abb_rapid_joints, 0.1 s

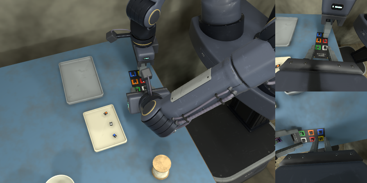R joints -44 41 -31 106 0 44 35, 426 -78 819, 0 0 -100, -29 -96 0, 19. L joints -3 52 0 91 40 59 51, 464 -6 816, -23 -79 -57, -96 28 0, 42. Torso joints 422. Camera 736 463 1511, -30 -53 -79, -88 47 1
T_ROB_R: MoveAbsJ [-44.0,40.6,-30.6,106.2,0.4,43.9,35.1], vmax, fine, tool0;
T_ROB_R: g_MoveTo 19.0;
T_ROB_L: MoveAbsJ [-2.6,51.6,-0.2,91.0,40.5,58.9,50.7], vmax, fine, tool0;
T_ROB_L: g_MoveTo 41.6;
Set_torso [422.3];

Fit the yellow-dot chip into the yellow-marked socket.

T_ROB_R: MoveAbsJ [-43.9,40.6,-30.6,106.1,0.4,44.1,35.1], vmax, fine, tool0;
T_ROB_R: g_MoveTo 24.3;
T_ROB_L: MoveAbsJ [-2.9,52.2,-0.7,91.3,39.9,57.7,50.7], vmax, fine, tool0;
